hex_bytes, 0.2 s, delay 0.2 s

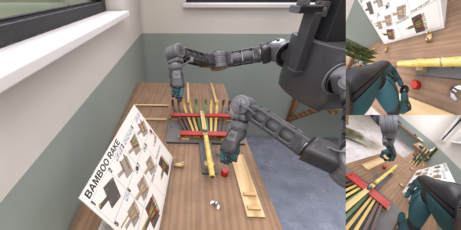R 30 468 880, 0 100 0, 5 0 -100, 25, tips 16 19 106, 16 75 108, 6 43 74, -10 40 66. L 231 587 592, 29 96 -4, 72 -19 67, 9, tips 18 -30 107, 18 -62 108, 6 -44 65, -10 -42 57. Base. Camera 650, 0 54 84, 100 0 0

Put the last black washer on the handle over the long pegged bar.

800800800800800800BDF800800800800800800800800800800800800A969037B18838209FFFFF800800800800800800800800800800800800800800800
